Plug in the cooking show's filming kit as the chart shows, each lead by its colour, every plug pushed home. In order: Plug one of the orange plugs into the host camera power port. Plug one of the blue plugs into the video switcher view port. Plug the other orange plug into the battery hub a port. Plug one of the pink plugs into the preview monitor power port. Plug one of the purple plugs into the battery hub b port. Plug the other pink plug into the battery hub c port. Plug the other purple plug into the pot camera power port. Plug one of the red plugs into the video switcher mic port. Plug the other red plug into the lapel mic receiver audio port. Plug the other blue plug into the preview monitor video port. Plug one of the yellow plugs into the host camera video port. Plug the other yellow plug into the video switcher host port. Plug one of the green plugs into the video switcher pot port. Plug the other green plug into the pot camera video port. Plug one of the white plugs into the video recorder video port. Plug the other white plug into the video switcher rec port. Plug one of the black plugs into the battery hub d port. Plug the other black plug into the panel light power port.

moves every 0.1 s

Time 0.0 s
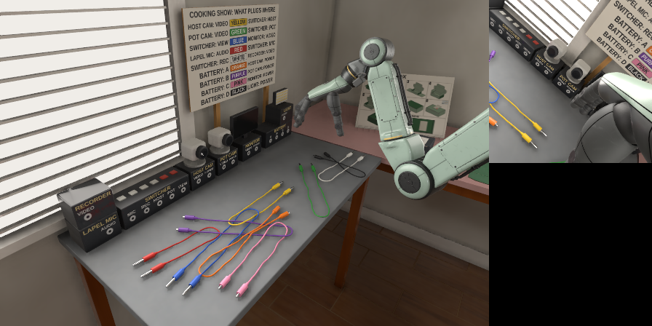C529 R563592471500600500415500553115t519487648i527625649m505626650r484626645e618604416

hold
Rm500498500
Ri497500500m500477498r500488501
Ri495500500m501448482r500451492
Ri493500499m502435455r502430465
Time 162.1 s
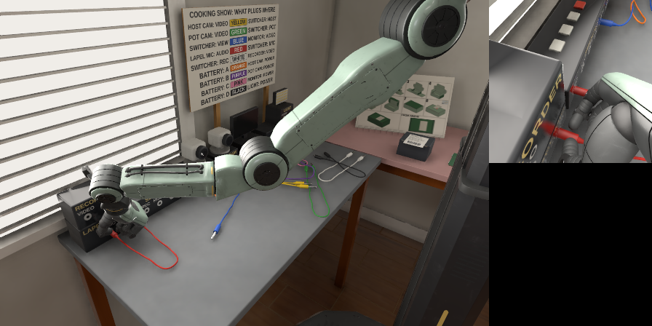C529 R413650415443582499557540572008t521536628i524574631m508554577r486551569e516586400

R510479493502490500500t501499500m500500507r500497508
R518483496503486499500i500499500m499500507r500499506
R525490501503483498500i500499500m499500507r500500504
R529495506504481498500
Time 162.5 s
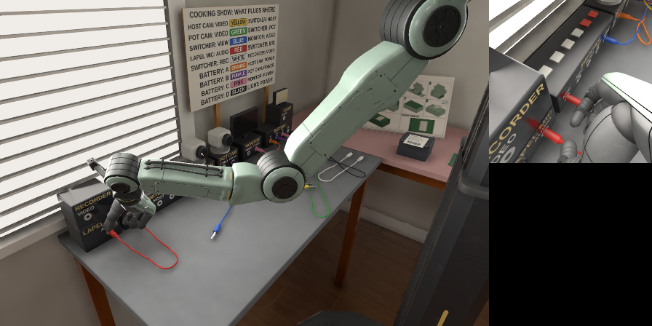C529 R421642413446583490541537583011t522535628i523577630m508553587r486548578e527595400

R532497510505478499500
R535500513505476499500m500500501r500500501
R536501515505474499500
R536501517505474500500
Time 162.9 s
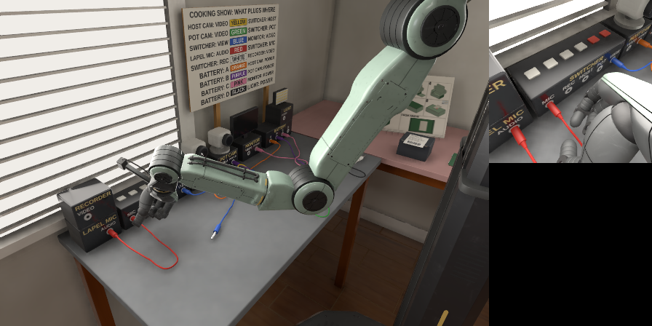C529 R436642418453586478509529595010t522535628i523577630m508553589r486548580e547607405

R536501517505474501500
R536501518505473501500
R536500518505473502500
R536500518505474502500
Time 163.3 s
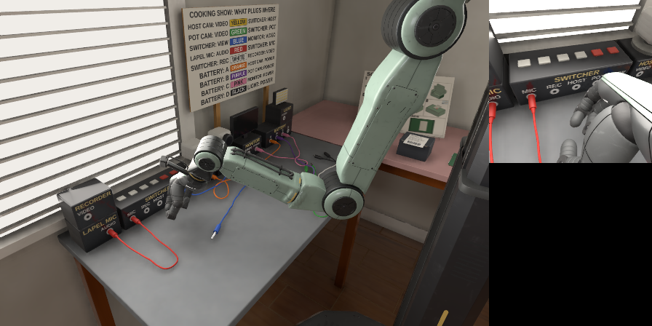C529 R453642426463587467469522592010t522535628i523577630m508553589r486548580e569614409

R534501518504475502500
R532501518504476503500
R532501517504477503500
R532501515504478503500
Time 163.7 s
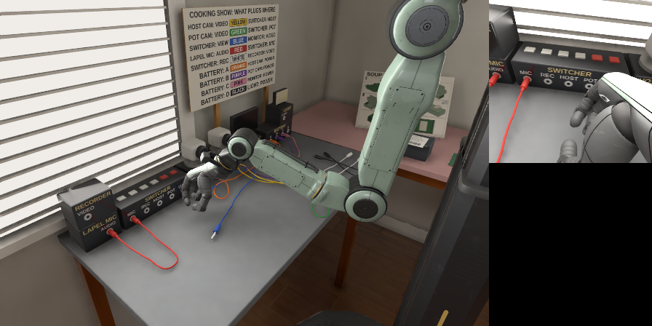C529 R468642434474588461436514575010t522535628i523577630m508553589r486548580e583616409

R531502515504479504500
R531502515503479504500
R531503514503479504500
R529505512502480505500
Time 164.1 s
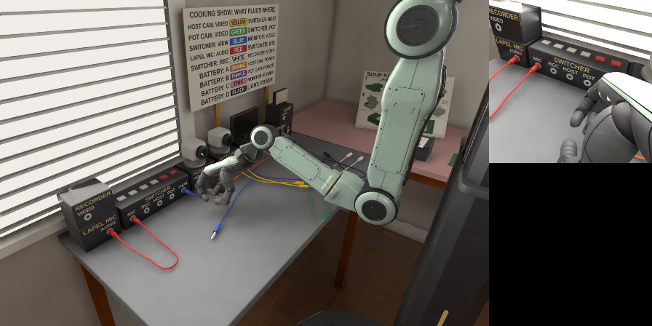C529 R482643440481589458414506551010t522535628i523577630m508553589r486548580e590616406

R524507508502482505500
R515509502501486503500
R506508497500492502500
R502505498500496501500
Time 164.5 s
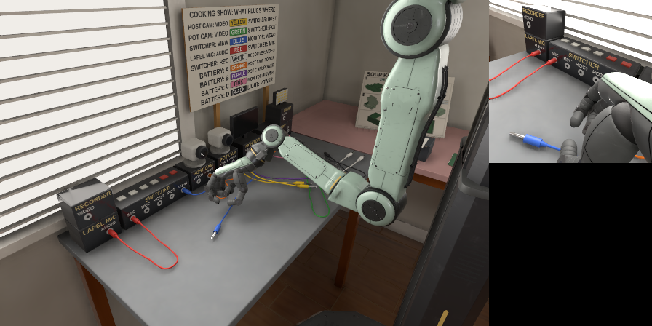C529 R490646442484588456405499532010t522535628i523577630m508553589r486548580e591616405

hold
R500500500
hold
R499501498
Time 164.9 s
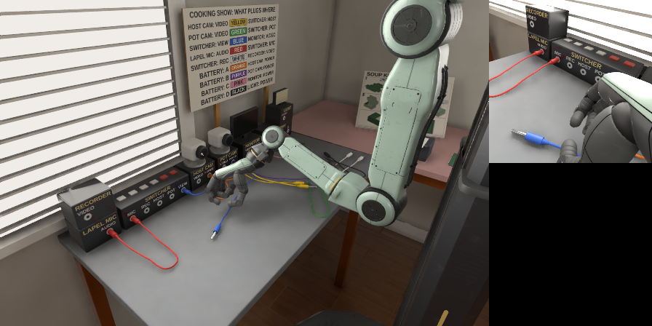C529 R490647441485588455405499530010t522535628i523577630m508553589r486548580e591616405

R497504492500500499500
R495507486
R493511480500499499500
R492515477
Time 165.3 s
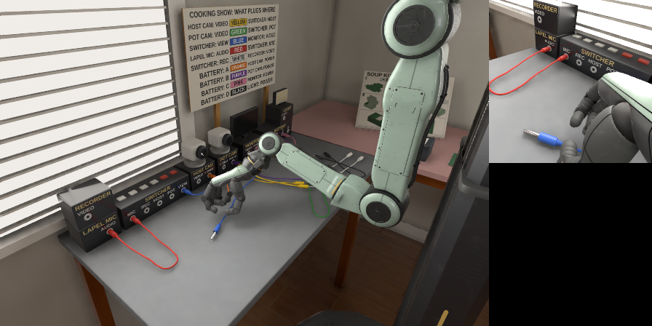C529 R487651434487589455404501529010t522535628i523577630m508553589r486548580e593616404

R493517481499499500500
R496516487
R498513493500500500500
R499510496
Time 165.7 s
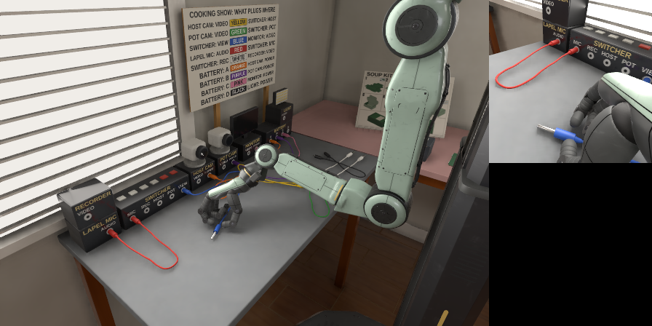C529 R486657429488588455404501529010t522535628i523577630m508553589r486548580e595615403

R499508497
R500506498
R500503500
hold
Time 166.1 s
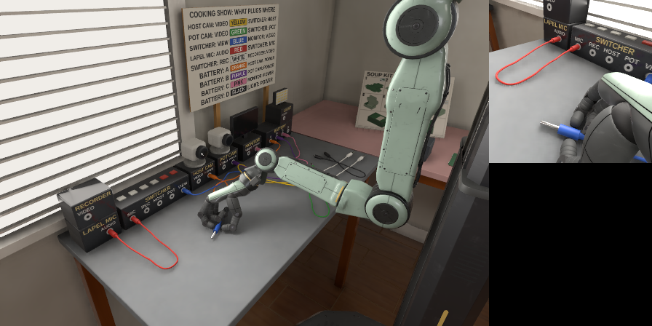C529 R486659428487588455404501529010t522536628i524577630m508553589r486548580e595615403

Rt500500501
hold
Rt500502500i500498500
R499501499t500504500i500495500
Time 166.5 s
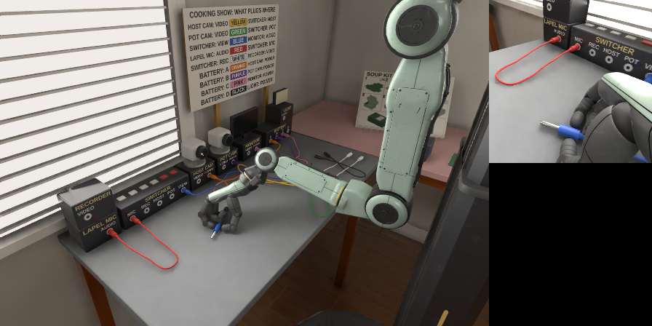C529 R486659428487588455404501529009t522536628i524576630m508553589r486548580e595615403

hold
R500501500i501495500
Rt500502500i501495500
hold
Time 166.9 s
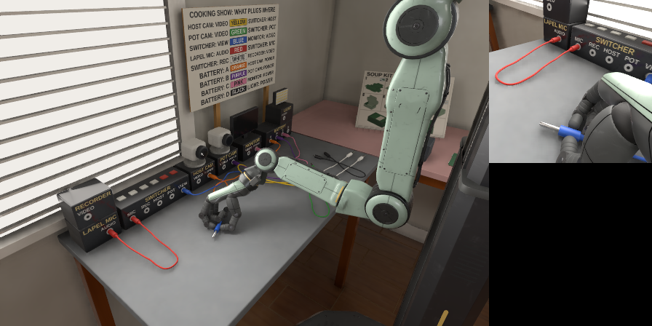C529 R486659428487588455404501529003t523540628i525570630m508553589r486548580e595615403

Rt499502500i500495500
Rt500504498i501495497r500500499
R500500500t501513494i502487493m500500497r500500497
R500497500t502522488i504480487m500500496r500500496
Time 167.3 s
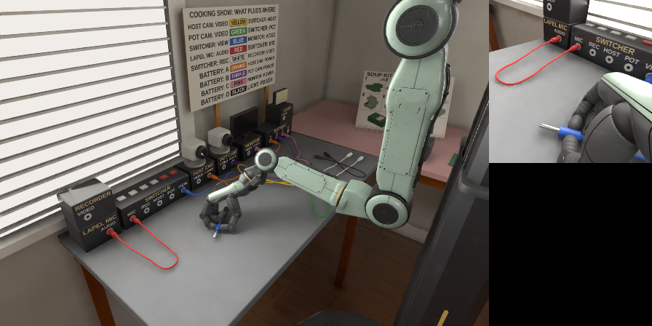C529 R486659428488588455404501529000t522541628i525568630m508553587r486549578e595615403

R500493500t502519490i504482489
R500489500t502515493i503486493m500500496r500500497
R500486500t502511495i502490495m500500496r500500497
R500486500t501509496i502491496r500500497
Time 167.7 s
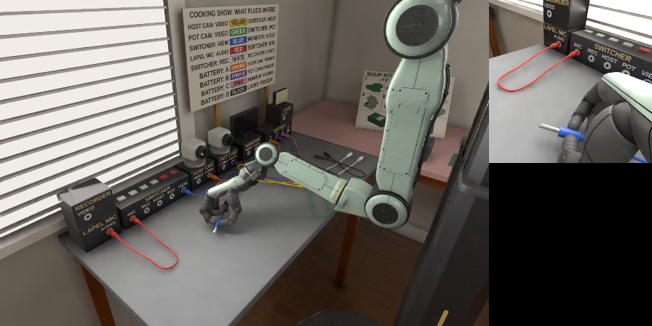C529 R486654428487588455404501529000t522541628i525567630m508553582r486549574e595615403

R499489500m500500496r500501497
R500495500r500501497
Rm500500496r500501497
R500500500
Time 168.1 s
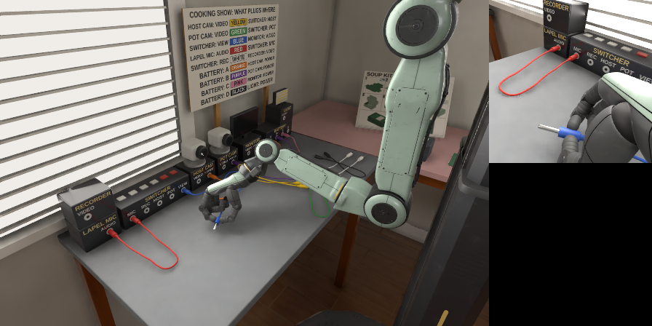C529 R486652428487588455404501529000t522541628i525567630m508553578r486550570e595615403

Rm500501497r500501497
R500498501500501500500
R502492505500504500500
R505487510500507499500
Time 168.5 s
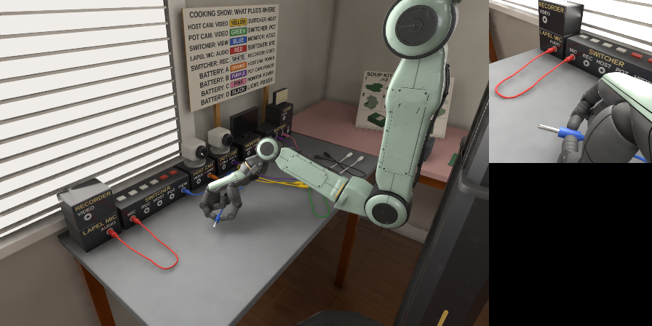C529 R486650430486588455406501533000t522541628i525567630m508554576r486551568e595615403

R509485518499511499500
R513486525499514498500t502510495i501490495r500501500
R516488531499516497500
R517490534499517497500t502513494i502488493
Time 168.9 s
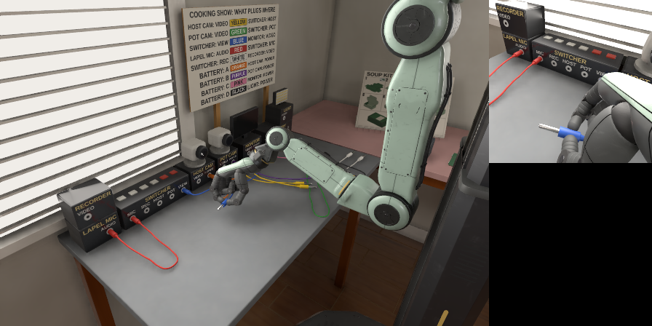C529 R492644442478588458415505553000t522541628i525567630m508554576r486551567e596615401

R518493534499518497500t502515493i503486492
R519495534499518496500t502517491i503484490
R520496534500517496500t503519489i503482489
R520497533500517496500t503521487i504481487
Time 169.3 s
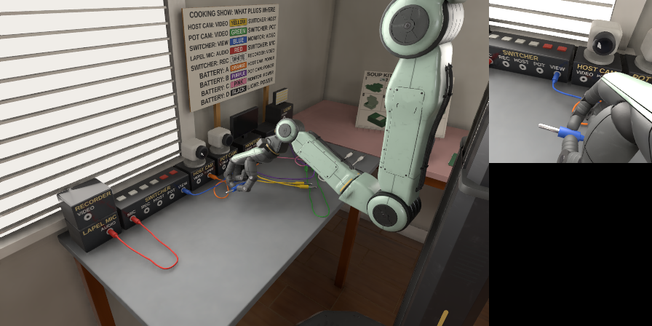C529 R500641458472589463433509574000t522542628i525567630m508554576r486551568e596615399

R519499532500518496500i504480487
R519499532501518497500t503522488
R519499531502518498500
R519499530502518498500
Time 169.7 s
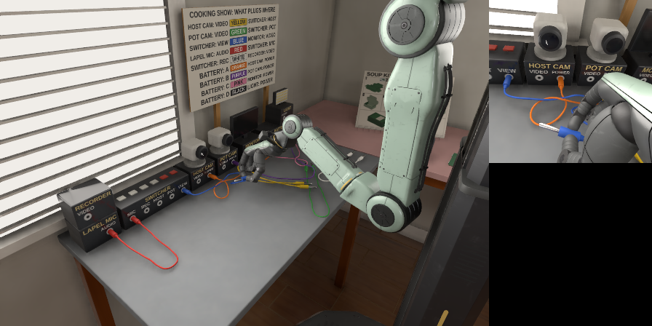C529 R508641472466590472456511589000t522542628i525567630m508554576r486551568e596615398

R519500530502518498500
R518501529502518499500
R518501529503518499500
R518501529503518499500
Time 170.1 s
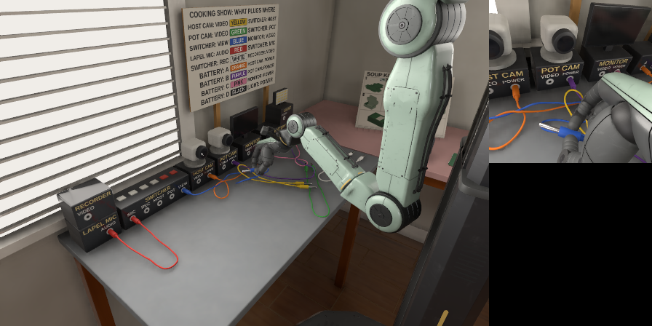C529 R516641486461591485483509598000t522542628i525567630m508554576r486551568e595615398

R517501529504518500500
R516501529504518500500
R515502529503518500500
R515503531503518500500
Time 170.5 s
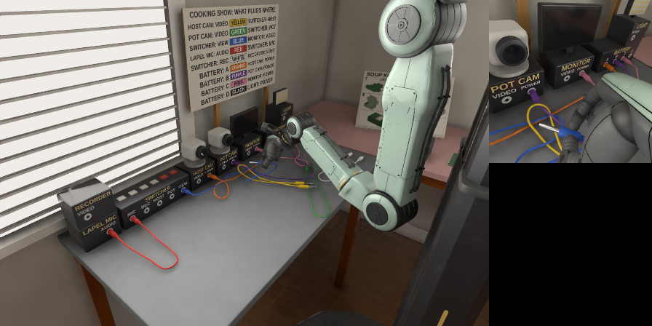C529 R523642499458591500510505599000t522542628i525567630m508554576r486551568e594615399

R514503531503518500500
R511503532503518500500
R509505534503518500500
R507507535503518500500
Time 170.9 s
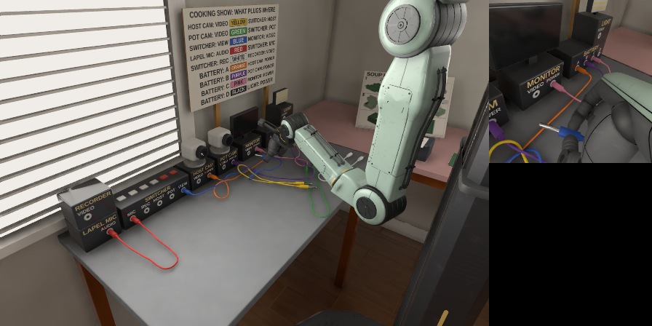C529 R528643515459590515536501593000t522542628i525567630m508554576r486551568e590616405

R503509535502518500500
R500513532501518500500
R495518524501516499500
R490520516500513499500
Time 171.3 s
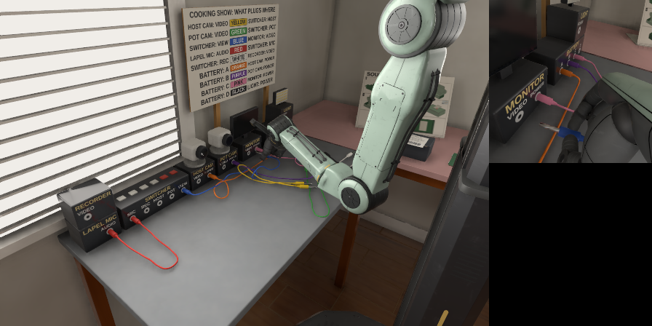C529 R528650528464590525559500581000t522542628i525567630m508554576r486551568e583615416

R488516511500509499500
R490509508501505500500
R494504504t503521488i504481487
Rt503517491i504484490m500501499r500501499
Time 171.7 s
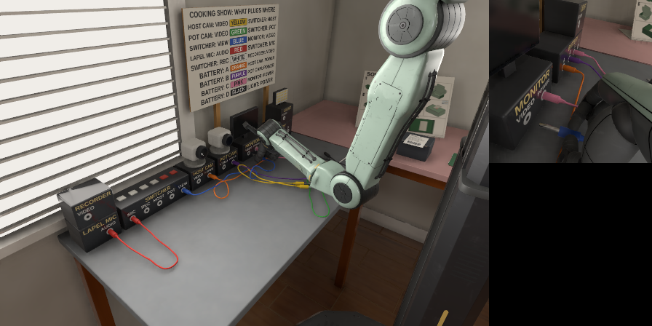C529 R524654531466590528564500577000t522542628i525567630m508554576r486552568e579614420

Rt502513494i502488493m500501498r500501498
Rt502509496i502491495
hold
R499500501499501499500m500500501r500500501
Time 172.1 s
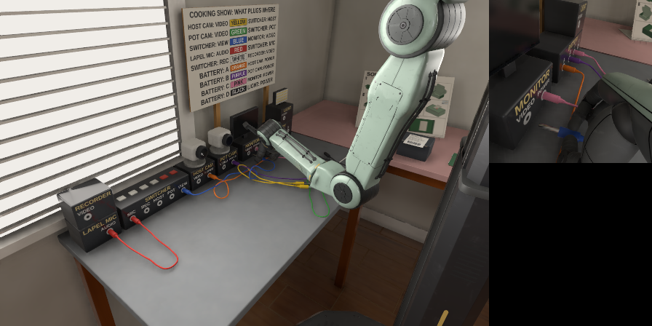C529 R524654531466590528564500577000t523541629i525567630m508555574r486552566e579614420

R495500505496504496500
R491499508495507494500
R491499508t502511494i502489494m500499501
R493499506499501498500t502513494i502488493
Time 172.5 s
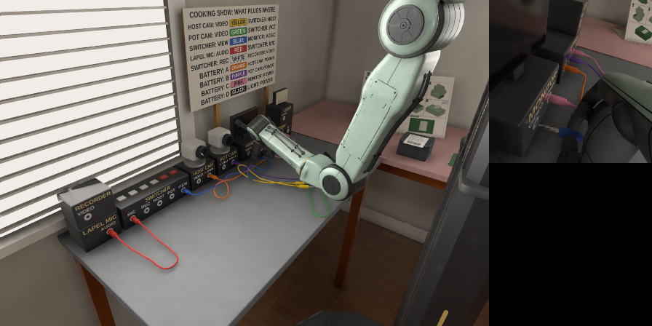C529 R521654534473593526569500572000t523541629i525567630m508554575r486552567e572613427

R496499504t501510495i501490494
R496499503i501491495
R495499503i502491495
R496500503
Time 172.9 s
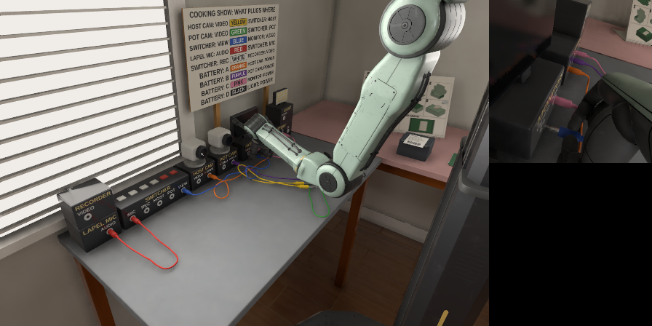C529 R519653535474593526569499572000t522541628i525567630m508554576r486552567e570612429

R498500502
hold
hold
hold
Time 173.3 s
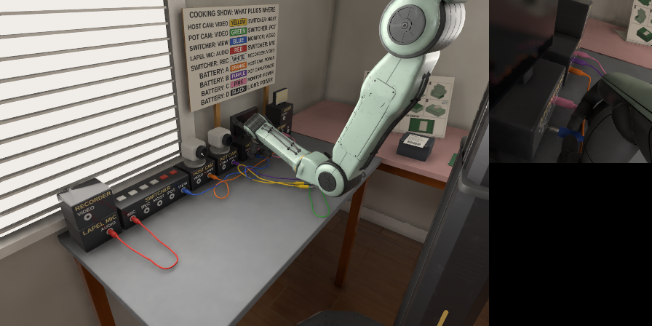C529 R519653536474593526569499572000t522541628i525567630m508554576r486552567e570611430

R498500501501500502500
R496500503503500503500
R495500504503500504500i502490494
R494499504503500504500t502511495
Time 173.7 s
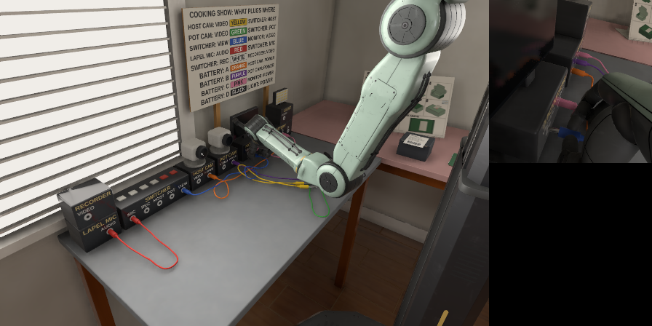C529 R517653537470591529569500572000t522541628i525567630m508554576r486552567e570612429

R494500504t502513494i502487493
R494500505t502515492i502485491
R493499505t503517491i503483489
R492499506t504519490i504482488
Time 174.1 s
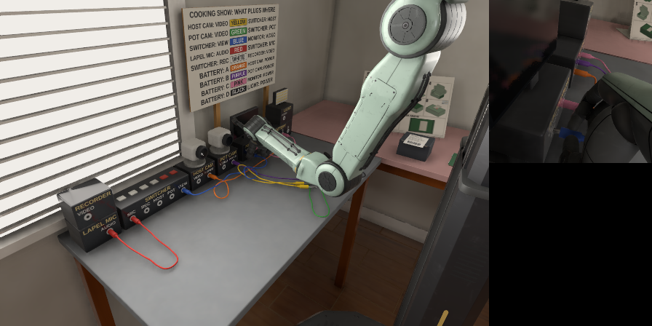C529 R516653538469590530569500572000t521542628i525567630m508554576r486552567e570611430

R491499507501499500500t505521488i504480486
R491499507
R491498507
R492498506
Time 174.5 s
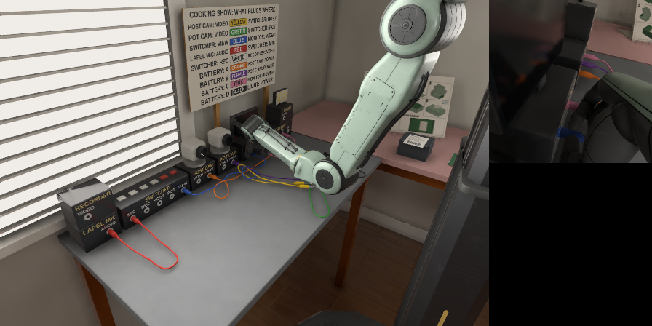C529 R514653540469590530569500572000t521542628i525567630m508554576r486552567e568611432

R493498505
hold
R495498504
R497499502
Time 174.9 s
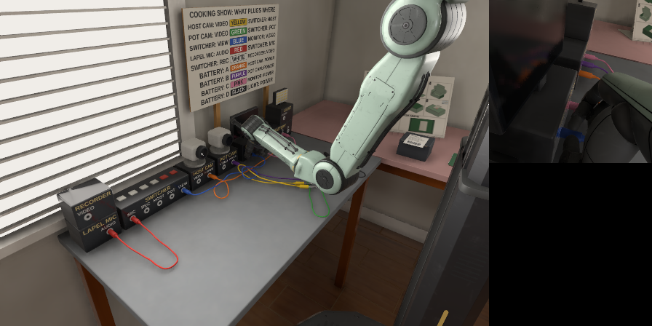C529 R514653540469590530569500572000t521542628i525567630m508554576r486552567e568611432

hold
hold
R498499501t502511495i502489494
R499500500t499500500i500499500
Rt500499500i500501500
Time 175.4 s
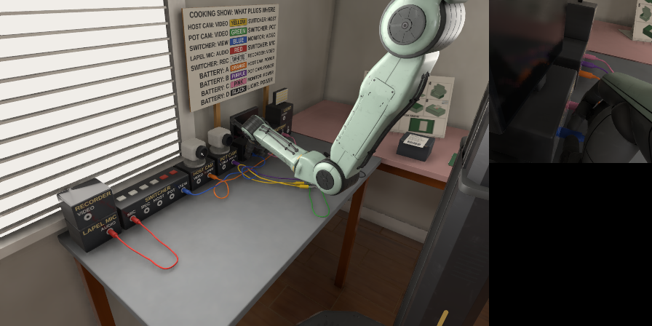C529 R514653539469590530569500573000t521542628i525568631m508554576r486552567e569611431

R499500500t500499500
R500500500t500499500i500501500
R500499500
R501494499t500495499i499505499m500500501r500500501
R502487497t501493500i498509499m500499506r500498505
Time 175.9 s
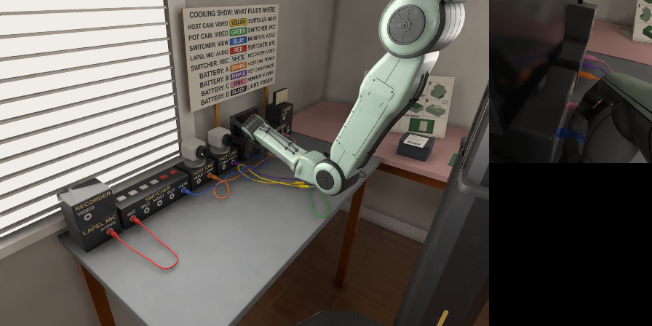C529 R514652539469590530569500573004t520539628i525570631m508554576r486552567e569611431

R506481494t502495501i499508500m500498509r500496508
R509478492t501499501i499503500m500498509r500497508
R510481493t501501500m500500507r500498507
R508488494i500499500m500501505r500500505
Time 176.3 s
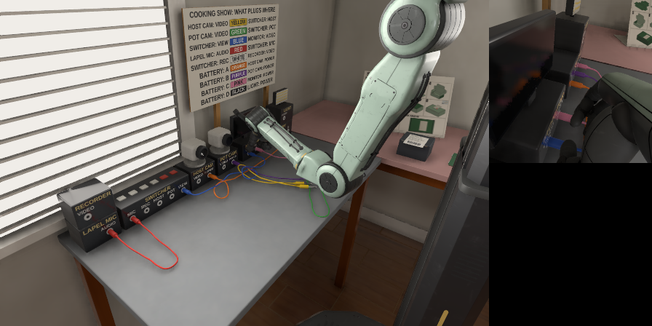C529 R518643536469590530569500573010t522535629i523577630m508552586r486549576e571612429

R504494496m500500503
Rm500500502
R500500500
hold
hold
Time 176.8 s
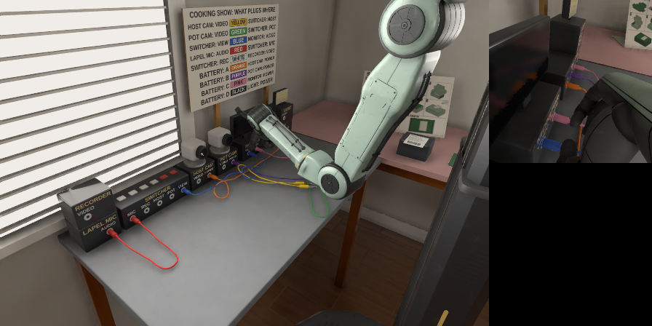C529 R519642535469590530569500573010t522535628i523577630m508552589r486549579e572612428

R500496500e499496501
R500490500e500490501
R500484500e500483500
R500479500e500479501
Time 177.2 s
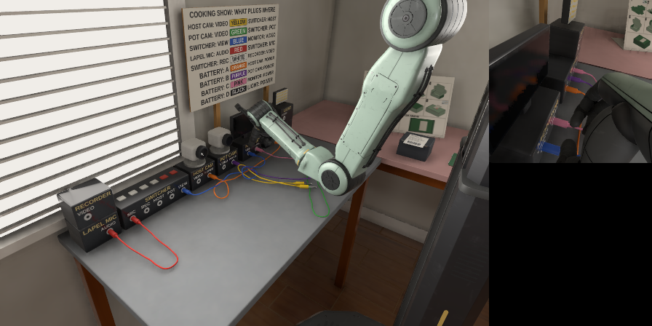C529 R519637535469590530569500573010t522535628i523577630m508552589r486549579e571608428

R500474500e499478501
R500475500e499479501
R500477500e499480501
R500481500e500481501
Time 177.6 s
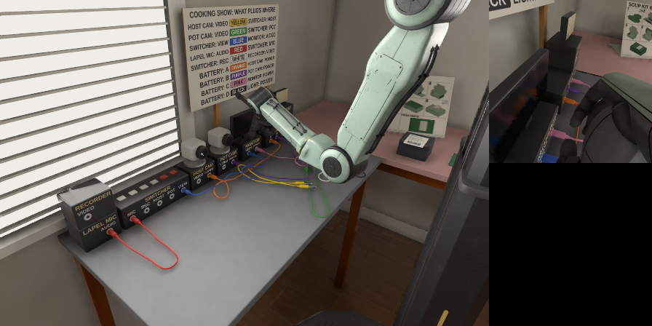C529 R519626535469590530569500573010t522535628i523577630m508552589r486549579e571599428

R500481500e500481500
R500481500e500480500
R500480500e500479500
R500480500e500479500
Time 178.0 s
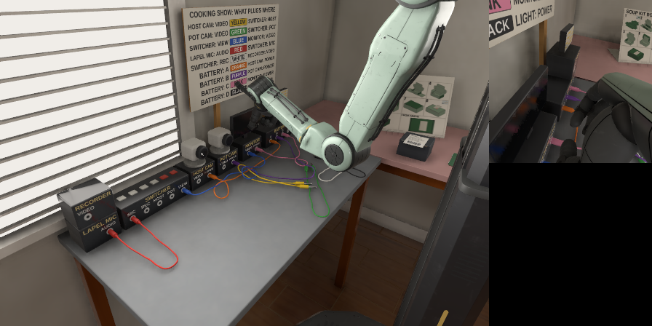C529 R519618535469590530569500573010t522535628i523577630m508552589r486549579e571590428

R500480500e500480500
R500481500e500480500
R500482500e500480500
R500486500e501480499
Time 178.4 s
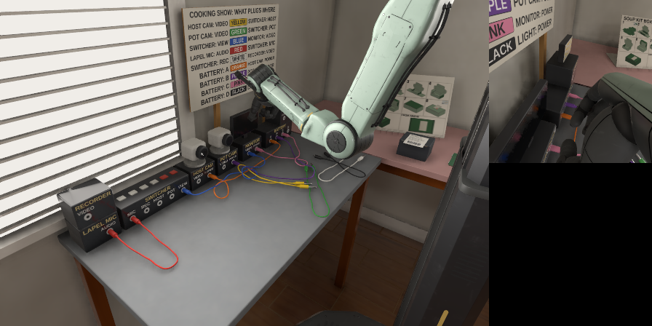C529 R519609535469590530569500573010t522535628i523577630m508552589r486549579e571580428

R500492500e501487499
hold
hold
hold
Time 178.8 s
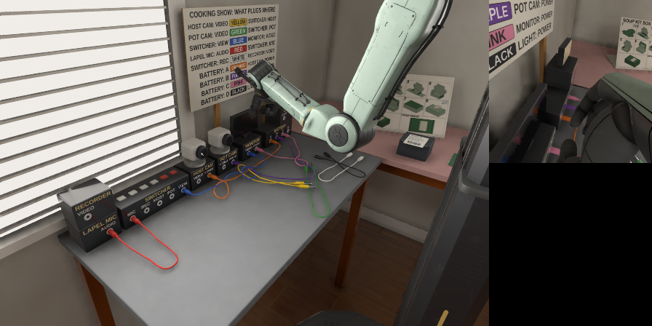C529 R519607535469590530569500573010t522535628i523577630m508552589r486549579e571577428

hold
R502502497500495500500
R504505494499489501500
R507508492499483501500
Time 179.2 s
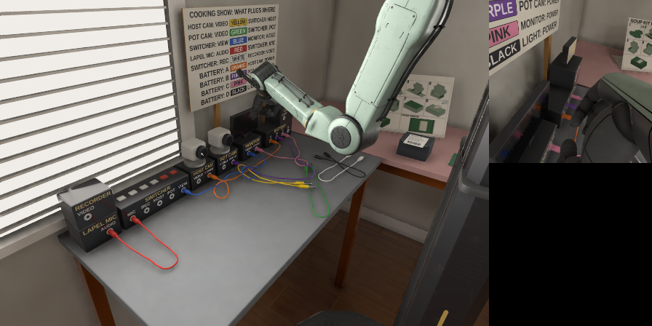C529 R519609534466590527563501578010t522535628i523577630m508552590r486549579e574578426

R508508491500477500500
R508509490500475500500
R507509490500474501500
R507510491499474500500
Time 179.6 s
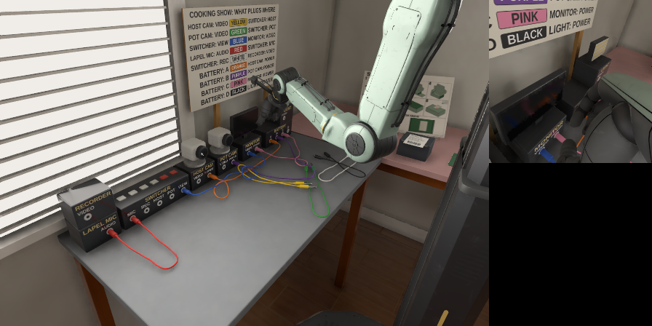C529 R522613529459590512529501596010t522535628i523577630m508552590r486549579e582580419

R507509491499475500500
R507509491500475500500
R507510491500475501500
R507510490499475501500
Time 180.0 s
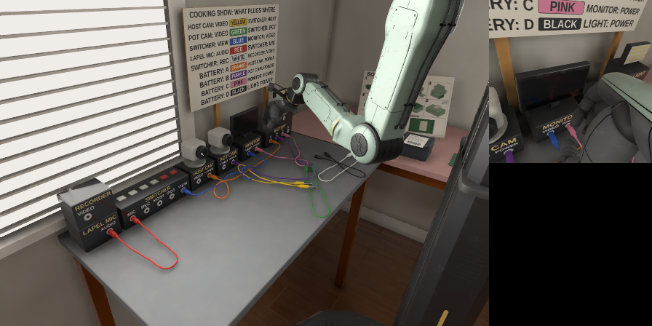C529 R525617524458590494490502600010t522535628i523577630m508552590r486549579e585580418

R507510490499474500500
R507511491500472500500
R507511490500471501500
R506511490500471501500
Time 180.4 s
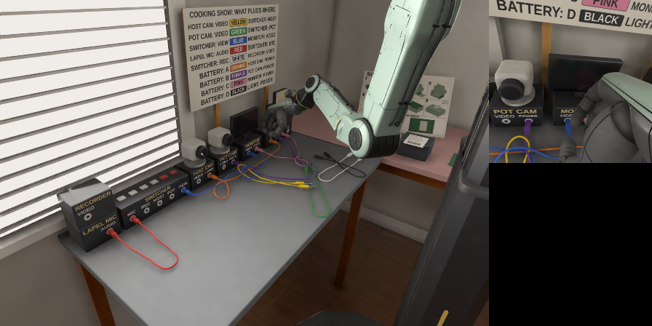C529 R529622519463590477450502587010t522535628i523577630m508552590r486549579e585579424

R506511490499471501500
R506511489499471501500
R506511489499471501500
R506511489499471500500
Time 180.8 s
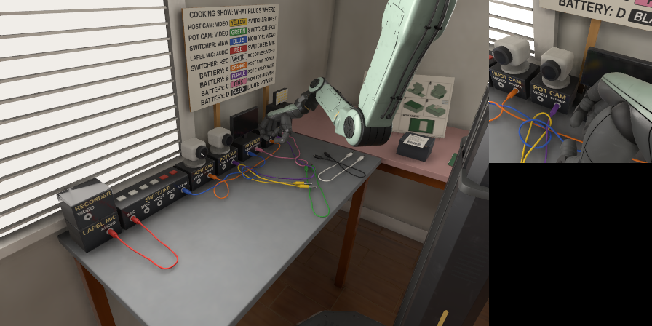C529 R532627514475589463417500556010t522535628i523577630m508552590r486549579e585577436

R506511489500471500500
R506511489500471500500
R505510489499471500500
R505510488499471499500
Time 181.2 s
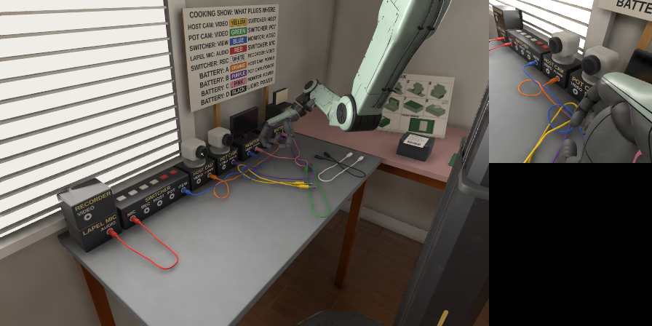C529 R535632508492589456401499515010t522535628i523577630m508552590r486549579e582572449

R506511488499471499500
R506511488500471499500
R505511488500471499500
R505510487500471499500
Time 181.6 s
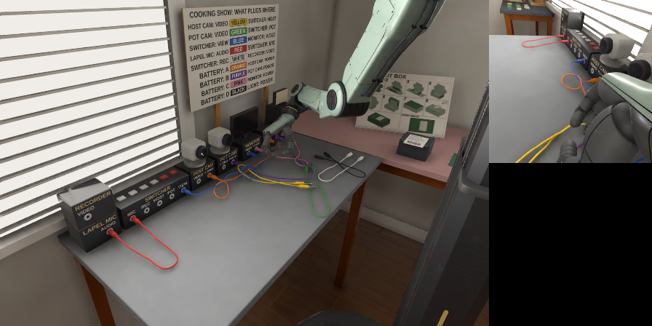C529 R539637503513589457404499470010t522535628i523577630m508552590r486549579e577565460

R506510488500471499500
R506511488500471498500
R506511488500470498500
R506511488500471499500
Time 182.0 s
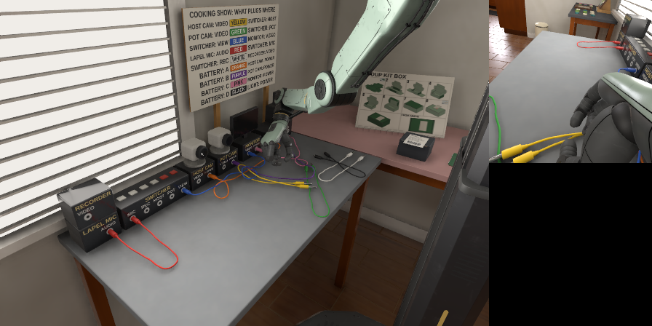C529 R543642498531589467427500431010t522535628i523577630m508552590r486549579e569560466

R507510489499474499500
R507509491499478498500
R505507495500484499500
R504506497500490500500
